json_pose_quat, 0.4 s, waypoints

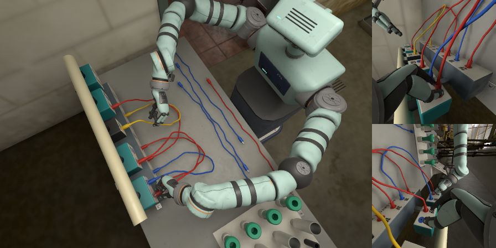R 683 -37 261, 69 7 -72, 0 99 10, 12, tips 13 22 105, 13 56 105, 6 37 62. L 782 186 205, 69 6 -72, 1 100 9, 3, tips 16 -29 104, 13 -51 105, 6 -38 52. Base. Camera 694 240 912, -15 -30 -94, -87 50 -2
{"right": {"position": [0.683, -0.037, 0.261], "rotation": [0.373, 0.020, 0.926, 0.046], "gripper": 0.012, "thumb": [0.013, 0.022, 0.105], "index": [0.013, 0.056, 0.105], "middle": [0.006, 0.037, 0.062]}, "left": {"position": [0.782, 0.186, 0.205], "rotation": [0.371, 0.020, 0.927, 0.043], "gripper": 0.003, "thumb": [0.016, -0.029, 0.104], "index": [0.013, -0.051, 0.105], "middle": [0.006, -0.038, 0.052]}, "base": [0.000, 0.000, 0.000]}

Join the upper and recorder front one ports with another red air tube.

{"right": {"position": [0.683, -0.036, 0.261], "index": [0.012, 0.057, 0.106], "middle": [0.005, 0.037, 0.062]}, "left": {"position": [0.771, 0.186, 0.204], "rotation": [0.372, 0.018, 0.927, 0.043], "gripper": 0.008, "thumb": [0.016, -0.026, 0.104], "index": [0.013, -0.054, 0.106], "middle": [0.006, -0.038, 0.053]}}
